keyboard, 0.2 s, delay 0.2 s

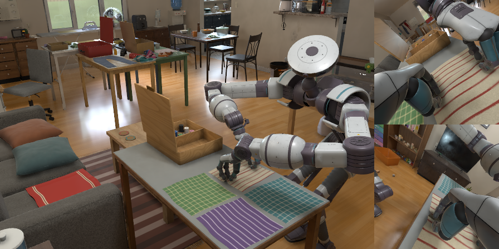R 314 897 1535, 1 100 -2, 58 -2 -81, 9, tips 23 49 149, 30 76 153, 6 80 152. L 184 897 1404, -2 100 0, 58 1 -81, 8, tips 23 -48 149, 30 -73 152, 6 -79 153. Base. Camera 915, -1 40 92, 100 3 0

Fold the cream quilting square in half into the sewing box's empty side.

R> a1 f1 w2 x9 thumb 0 3 -1 index 0 -2 -1 middle 0 -1 0 L> d2 s2 x8 index 0 1 0
